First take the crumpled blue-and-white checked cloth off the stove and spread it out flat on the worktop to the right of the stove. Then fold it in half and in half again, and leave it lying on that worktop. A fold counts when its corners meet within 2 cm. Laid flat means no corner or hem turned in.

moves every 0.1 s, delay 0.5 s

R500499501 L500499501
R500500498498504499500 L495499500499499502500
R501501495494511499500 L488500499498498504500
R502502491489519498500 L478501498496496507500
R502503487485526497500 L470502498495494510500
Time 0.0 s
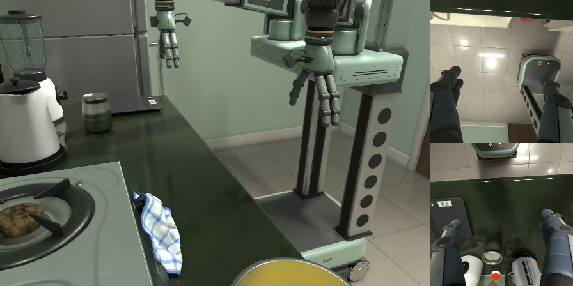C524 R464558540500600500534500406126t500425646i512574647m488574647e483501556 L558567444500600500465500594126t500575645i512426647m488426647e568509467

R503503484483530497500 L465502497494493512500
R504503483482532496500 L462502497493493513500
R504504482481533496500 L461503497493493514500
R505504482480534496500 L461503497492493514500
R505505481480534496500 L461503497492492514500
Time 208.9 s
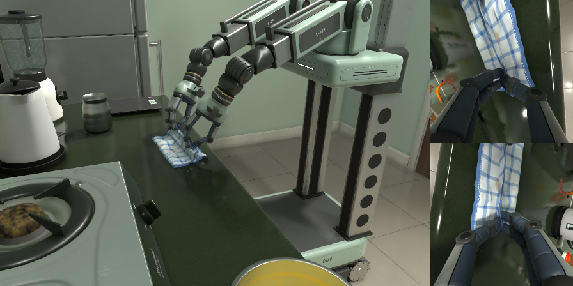C524 R471606515466579449435441452000t500493647i512504648m488504648e508550564 L486606481446584495584554498000t500507647i512496648m488495648e538547500

R510507505 L509507505
R509507505 L509506505500500501500
R508506504500500501500 L509506505
R506504503
R504502502
L501500501
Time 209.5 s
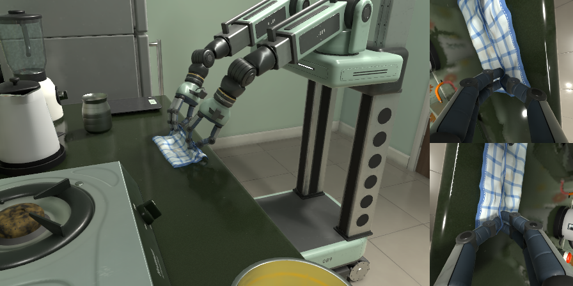C524 R473608516465579449436441452000t500493647i512504648m488504648e510552565 L488608482445584495584555499000t500507647i512496648m488495648e540549501

R500500501
hold
hold
hold
hold
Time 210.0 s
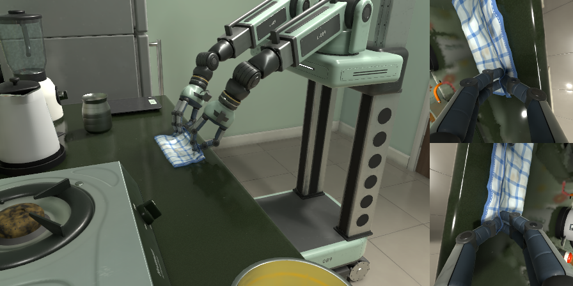C524 R476610517465579449436440452000t500493647i512504648m488504648e513553566 L491609483445583495583555499000t500507647i512496648m488495648e543550502

hold
R499500500
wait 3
R500499501
hold
Rt500514493 Lt500486493
Rt500507496i500494496m500496497 Lt500493496i500505497m500505497
Rt500494498i500508498m500508499 Lt500506498i500492498m500492498
Rt500485499i500516498m500517499 Lt500515499i500483499m500484499
Rt500483500i500518499m500519500 Lt500517499i500482499m500482499
Rt500488500m500514500 Lt500512500
Rt500495500i500506500m500506500 Lt500505500i500494500m500494500
hold
hold
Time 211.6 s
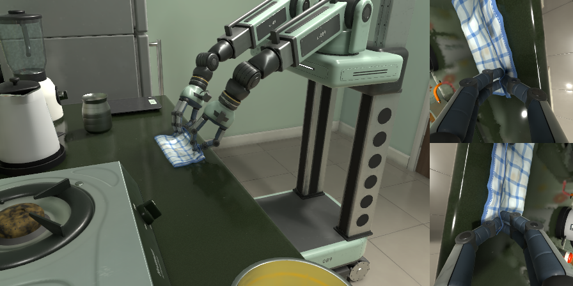C524 R475610517465579449436440452000t500491645i512507647m488506647e513553566 L491609484445583495583555499000t500509645i512494646m488493646e543550502

R500498500
R500497500 L500498500
L500497500
R500496500 L500496500
L500496500
R500496501 L500496501
L500496501
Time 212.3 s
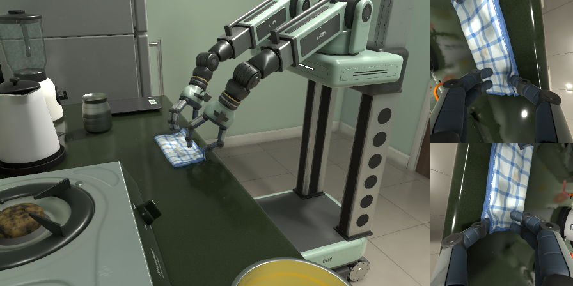C524 R475610517465579449436440452028t500477645i512522646m488522647e513553566 L491609484445583495583555499028t500523645i512478646m488478646e543550502

R500497501
R504498503499500500500 L504498502
R509497505 L509498503500500499500
R513496507 L513497504501500498500
R514494508 L514495504502500497500
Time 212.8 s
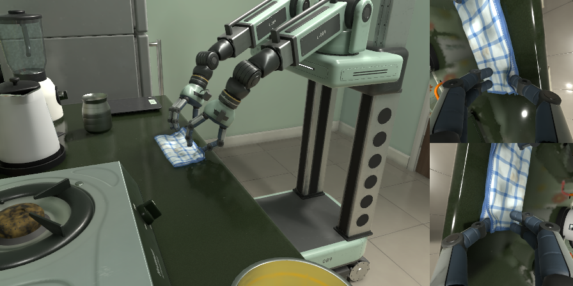C524 R475609517465579449436440452028t500477645i512522646m488522647e513552566 L491608483445583495583555499028t500523645i512478646m488478646e543549502

R511490508500501497500 L513490502505498496500
R507485508501503492500 L510485500508495495500
R502475509502505487500 L507476496513491493500
R496468509503507482500 L504469491516489491500
R488465506504508478500 L496467487518490487500
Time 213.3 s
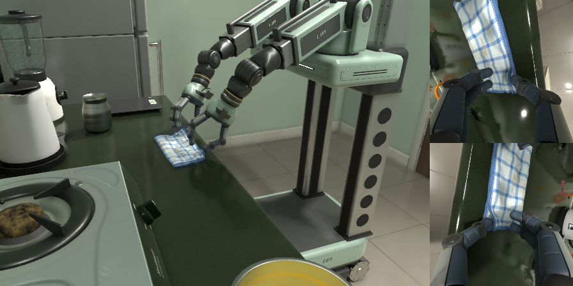C524 R478608519465578449436440452028t500477645i512522646m488522647e516551568 L494607484446584495584554499028t500523645i512478646m488478646e545548503

R481467502505509476500 L488468483519491484500
R474468499505510474500 L480469479520493481500
R471469497506510474500 L476469477520493480500
R471471497505509476500 L476471478518494482500
R474475498505507479500 L480475481515495484500
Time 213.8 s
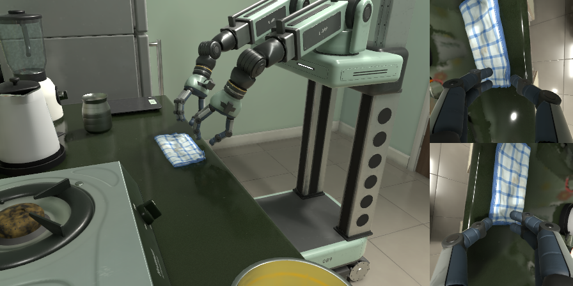C524 R480600522473584452426450455028t500477645i512522646m488522647e511541569 L497600483453588503588546514028t500523645i512478646m488478646e543539497

R483483499503505486500 L486482488510497490500
hold
hold
L500498500
hold
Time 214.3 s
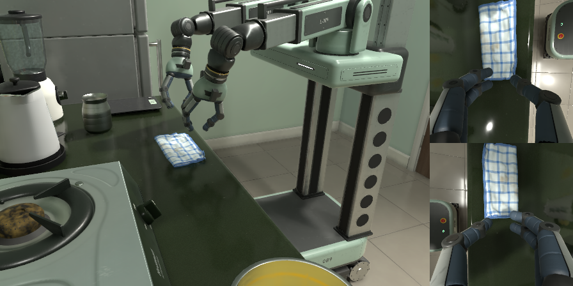C524 R471588522497592460409481463028t500477645i512522646m488522647e489529562 L490589476474594523593518531028t500523645i512478646m488478646e522529477

hold
R500502498502493502500t500502500i500499500m500499500 L503498498503500500500
R501504495504485503500t500505499i500496499m500496499 L506496496506500500500
R503507492507476506500t500501500i500499500m500499500 L509493494509500501500
R504509490509470507500t500505498i500496499m500496499 L511491492511500501500
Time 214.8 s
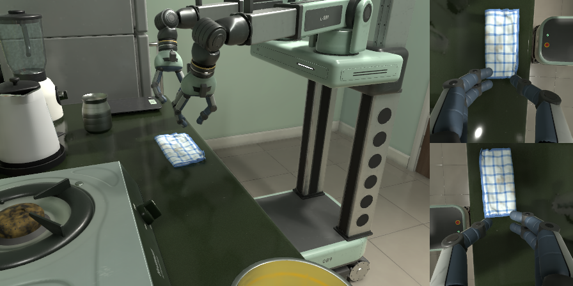C524 R468585522505592462406491466028t500477645i512522646m488522647e484527561 L488585474480594529594509534028t500523645i512478646m488478646e518527473

R505511489510466508500t500501500i500500501m500499500 L513490492512501502500
R504512488511464508500t500505499i500497499m500496499 L514490491513501502500
R505512488511463509500t500500502i500499501m500499501 L514490490513501502500
R505512488511463509500t500502500i500498500m500498500 L514490490513501502500
R505511489511463509500t500498501i500501501m500502501 L515489490513500501500
R504510489511463509500i500500501m500501500 L515490491513501501500
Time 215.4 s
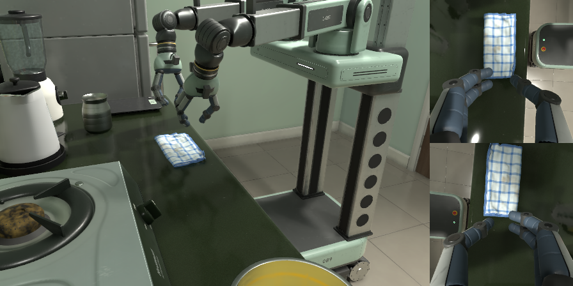C524 R468588519508595470418489443022t500480644i512519646m488519646e482528553 L490583472480590537593507535028t500523645i512478646m488478646e521527466

R504511490510463508500i500501500 L514490491513500501500
R503512491509463508500i500499500 L512491492512501501500
R501517493506462506500i500500499 L508493495509500501500
R499521494503461504500 L505496498
R497523496501462502500
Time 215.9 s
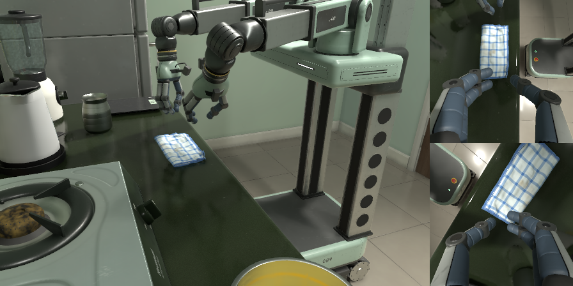C524 R470593515506599489457492410019t500482645i512518647m488518646e484530539 L496580468478582553594503535028t500523645i512478646m488478646e525528455

R497522498500466500500
R497521500500474500500
R497520500500483500500
R498521500500491500500
R499520501500496500500
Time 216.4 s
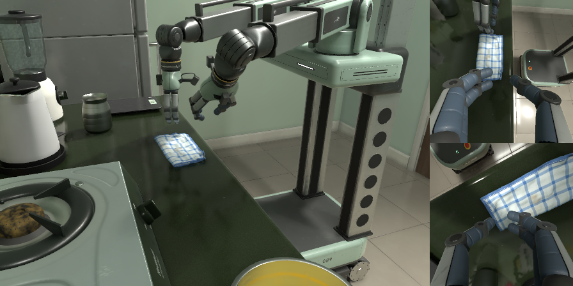C524 R471599512500600500508500400020t500481645i512518646m488518646e487536531 L500577466477574563594500534028t500523645i512478646m488478646e528530448

R500515501
R500508501
hold
hold
hold
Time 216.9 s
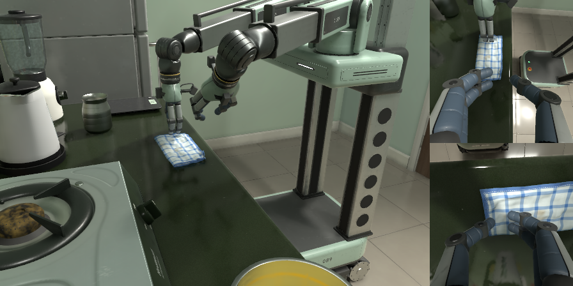C524 R470608511500600500536500407020t500481645i512518646m488518646e486543530 L500577466477574563594499535028t500523645i512478646m488478646e528530448

R500500501
R500501501
R500502500
R500502500
R500502500
R500502501
R500502501
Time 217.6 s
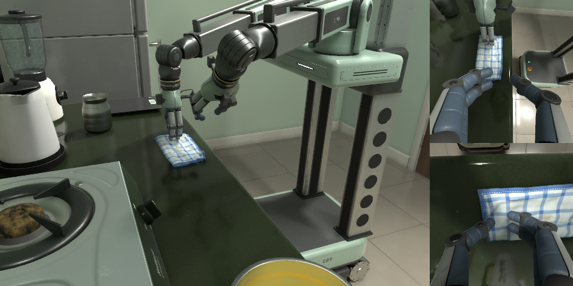C524 R470611511500600500537500407020t500481645i512518646m488518646e486546530 L500577466477574563594499535028t500523645i512478646m488478646e528530448

hold
hold
hold
hold
R500500501
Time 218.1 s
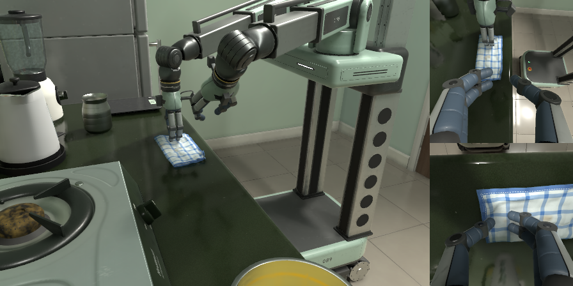C524 R470612511500600500537500407020t500481645i512518646m488518646e486547530 L500577466477574563594499535028t500523645i512478646m488478646e528530448

R500501501
hold
hold
R500501500
hold
Rm500499500
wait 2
R501501501500506500500
R503501501500512500500m500500501
R504501501500519500500
R505501501500522500500
R506501502500524500500
R506501502500524500500
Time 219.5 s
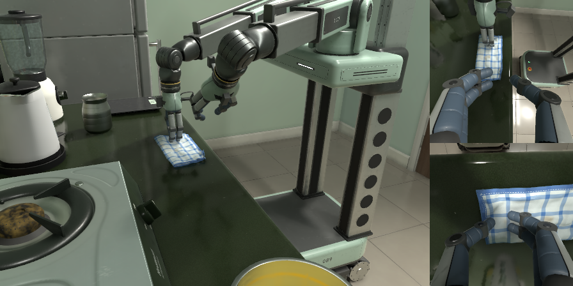C524 R470613511500600500537500407020t500481645i512518646m488518646e486547530 L500577466477574563594499535028t500523645i512478646m488478646e528530448

R506501502500524500500
R506501501499524500500t500499501m500501500
R506501501499525500500
R507501500500525499500
R507501500500525499500
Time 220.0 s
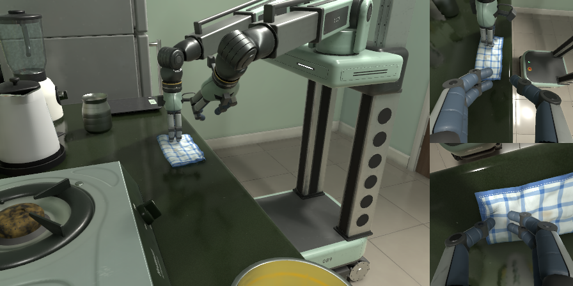C524 R471613511500600500513500401020t500481645i512518646m488517647e487547530 L500577466477574563594499535028t500523645i512478646m488478646e528530448

R507501499500525499500
R507501499500525500500
R507501499500525500500
R507501499500524500500
R507501499500524500500
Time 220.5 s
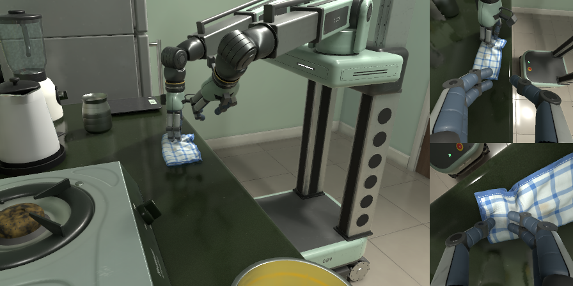C524 R473613512500600500480500402020t500481646i512518646m488518647e489547531 L500577466477574563594499535028t500523645i512478646m488478646e528530448

R507501499499524500500
R507501499499525500500
R507501498499525500500t500498500
R507501498500525500500
R506501498500525500500
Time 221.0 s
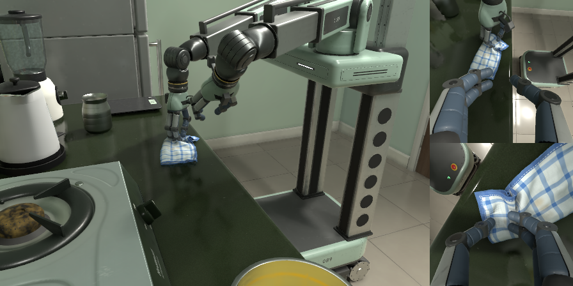C524 R476613511500600500449500414020t500481646i512518646m488518647e491547530 L500577466477574563594499535028t500523645i512478646m488478646e528530448

R506501498500525500500
R506501498500525500500
R507501497500524500500
R507501497500524500500
R507501497500524500500
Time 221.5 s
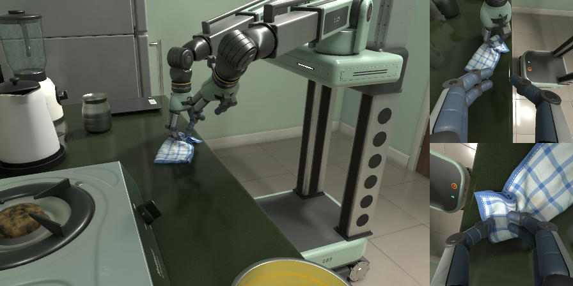C524 R478613510500600500424500435021t500481645i512518646m488518647e494547530 L500577466477574563594499535028t500523645i512478646m488478646e528530448

R506501498500523500500
R505501498500521500500t500499501
R503501499500515500500
Rt500500501
R501501500m500500499
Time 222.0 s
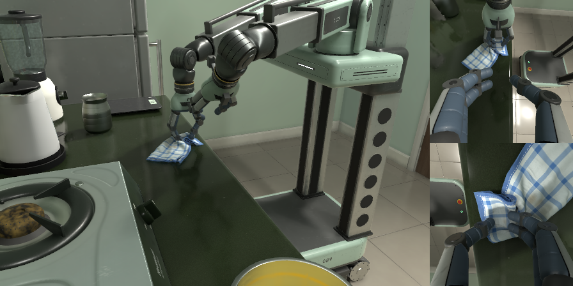C524 R481613509500600500407500462021t500480645i512518646m488518647e496547529 L500577466477574563594499535028t500523645i512478646m488478646e528530448

hold
hold
Rt500498500m500500501
Rt500491500i500506501m500506501
R502501501500498498500t500479500i500516501m500516501
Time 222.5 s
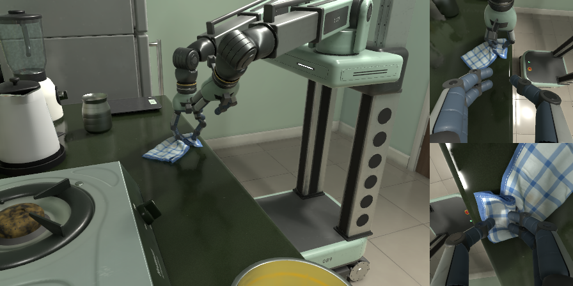C524 R482613508500600500401500484020t500481646i512518646m488518647e497547528 L500577466477574563594499535028t500523645i512478646m488478646e528530448

R504499502500496495500t500477499m500516500
R505499504501494493500t500479499i500514500m500516500
R505498504501493493500t500491500i500511500m500512500
R505499505502493494500t500503501m500508500
R506500504501493496500t500507501i500506500m500506500
R506500505501493498500i500503500m500503500
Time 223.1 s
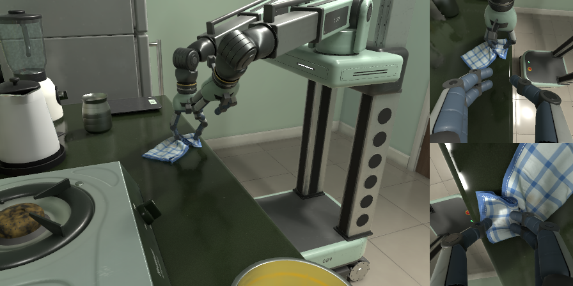C524 R483613508502600500402502483044t500467645i512527647m488528647e496547528 L500577466477574563594499535028t500523645i512478646m488478646e528530448

R507501505500493499500
R507501505500493500500i500499500m500499500
R507501504500493500500t500501500i500498500m500498500
R505501503i500497500m500496500
Ri500496501
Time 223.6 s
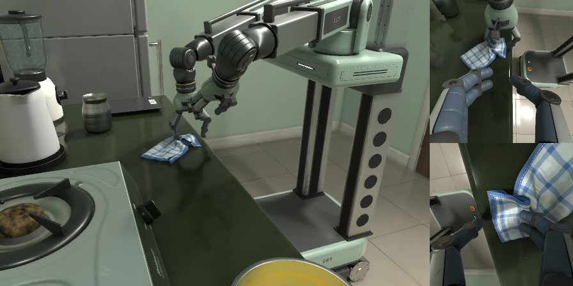C524 R485612510508600502404508474059t500463646i512539646m488539646e495546528 L500577466477574563594499535028t500523645i512478646m488478646e528530448

Rm500496501
Ri500497501m500496501
Ri500497500
Rm500497500
Ri500498500
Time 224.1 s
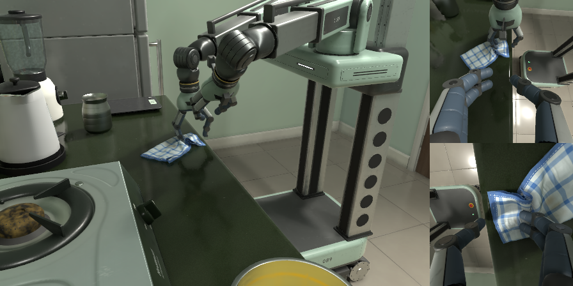C524 R487612511507600503406508466055t500465646i512537646m488537646e497546529 L500577466477574563594499535028t500523645i512478646m488478646e528530448

Rm500498500
R501501502
R506502504498500502500
R511503507495499506500
R513505507493499513500
R512507506493500519500m500501500
R509509504493500524500i500501500
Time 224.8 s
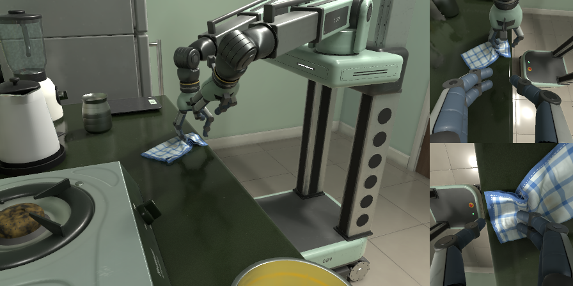C524 R487612511507600503406508466051t500465646i512533647m488533647e497546529 L500577466477574563594499535028t500523645i512478646m488478646e528530448

R507510503493501526500
R506510503492500525500
R505509502492500521500
R503506502494500514500m500499500
R502504501497500508500
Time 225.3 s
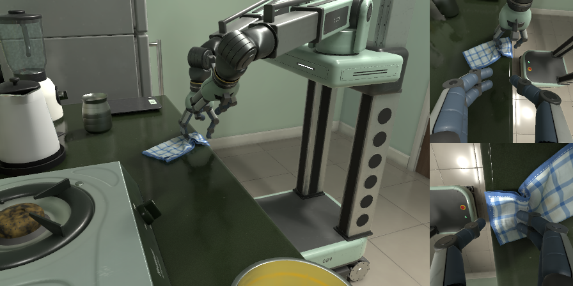C524 R491614513490599495407489466052t500465646i512533647m488534647e510548536 L500577466477574563594499535028t500523645i512478646m488478646e528530448

Rm500498500
Ri500498500
hold
Rm500497500
Rt500505500i500493500m500493500
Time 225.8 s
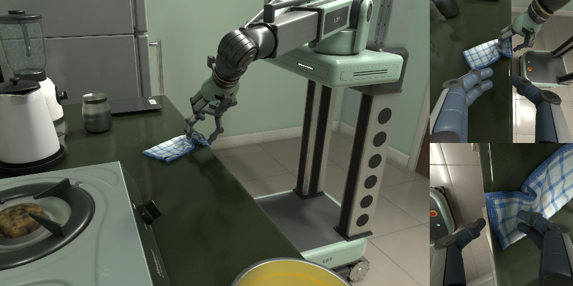C524 R492617513464592487413462468053t500465646i512535647m488535647e525553542 L500577466477574563594499535028t500523645i512478646m488478646e528530448

R502500501499500502500i500489500m500489500
R504501502498500505500t500505500m500495500
R506501503498500506500t500506500i500495500m500494500
R506502503497500507500t500503500m500498500
R505502503497500507500t500504499i500495499m500496499
R505501503497500508500t500508498i500491498m500492498
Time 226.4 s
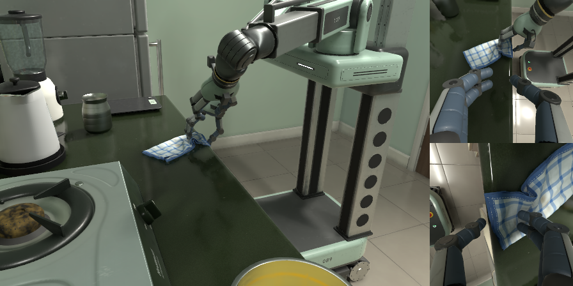C524 R492616513462592487414460469048t500468646i512532647m488532647e526553542 L500577466477574563594499535028t500523645i512478646m488478646e528530448

R505501503497500508500t500511497i500489498m500489498
R505501502497500508500i500490498
Rt500506499i500492499m500492499
R502501501t500501501i500496500m500496500
Rt500500501i500497500
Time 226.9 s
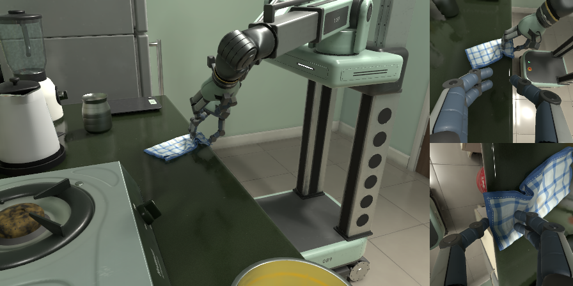C524 R493617514454587483418451470036t500474645i512528647m488528646e532555545 L500577466477574563594499535028t500523645i512478646m488478646e528530448

hold
R500501501500500500500
Rt500499501i500498500m500498500
Rt500498501
hold
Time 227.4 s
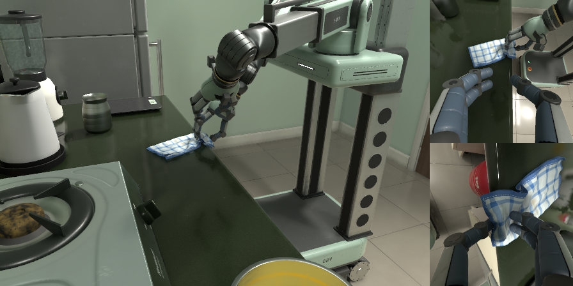C524 R495617514447583481422444472022t500482644i512521646m488521646e536557547 L500577466477574563594499535028t500523645i512478646m488478646e528530448

hold
R500499501t500497500i500501500m500501500
R500497501t500486501i500511501m500511501
R501496501t500475501i500522501m500522501
R501495501t500474500i500525500m500525500
R501495501
R500497501
R500499500499500501500
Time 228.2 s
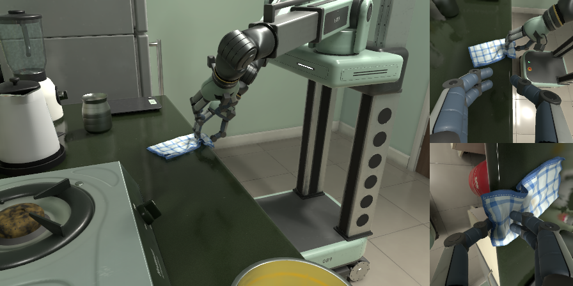C524 R495617514447583481422444471026t500479645i512522646m488522646e537557547 L500577466477574563594499535028t500523645i512478646m488478646e528530448

R500501500499499502500i500501500
R500502500498499504500
R500502500498499504500
R500502500497499504500
R500502500497499504500
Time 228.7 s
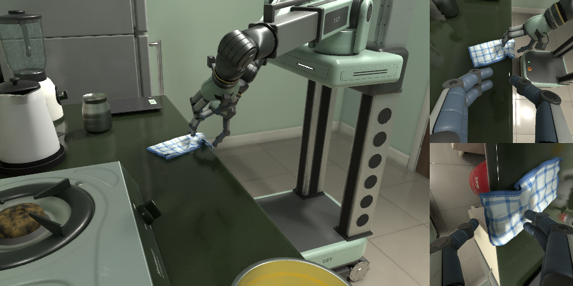C524 R495615514447583481422444471079t500451645i512547647m488547647e537556548 L500577466477574563594499535028t500523645i512478646m488478646e528530448

R500502500497499504500
R500503499497500504500
R500503500498500504500
R500503499498499504500
R500502500498499504500
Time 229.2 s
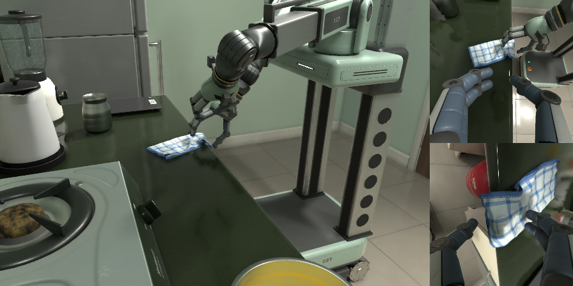C524 R495616514444580478425440472080t500451645i512548647m488548646e539558549 L500577466477574563594499535028t500523645i512478646m488478646e528530448

R500502500497499504500
hold
hold
hold
hold
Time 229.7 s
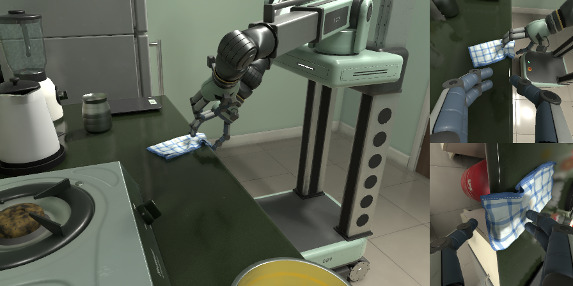C524 R495618513440576475429435473080t500451645i512548647m488548646e541561550 L500577466477574563594499535028t500523645i512478646m488478646e528530448

R500500502500500501500t500494500i500506500m500506500
R500501503499500502500t500491500i500509500m500509500
R498503502
R497503501499500502500
R495504499
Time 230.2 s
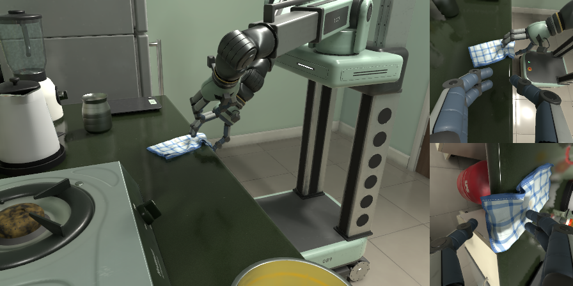C524 R495618513438573473431432475080t500451645i512548647m488548646e542563551 L500577466477574563594499535028t500523645i512478646m488478646e528530448

R493503499
R491502498
R488501497
R486500495
R484500494
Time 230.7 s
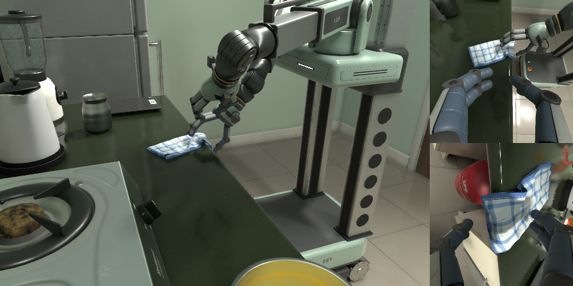C524 R494619514436572472433430475097t500442645i512556647m488556647e542564551 L500577466477574563594499535028t500523645i512478646m488478646e528530448

R484499494
R484499495
R487498496
R490497497
R495496498
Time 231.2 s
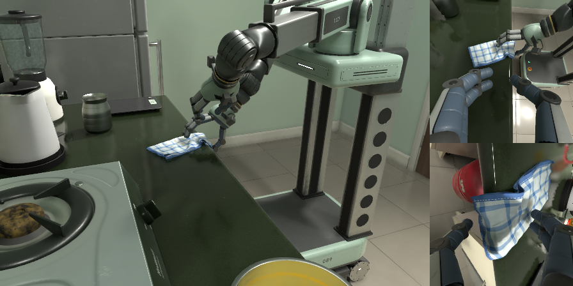C524 R490620512436572473433430475097t500442645i512557647m488556647e538565550 L500577466477574563594499535028t500523645i512478646m488478646e528530448

R498495500
R502494502
R505493503
R508492503
R509491504
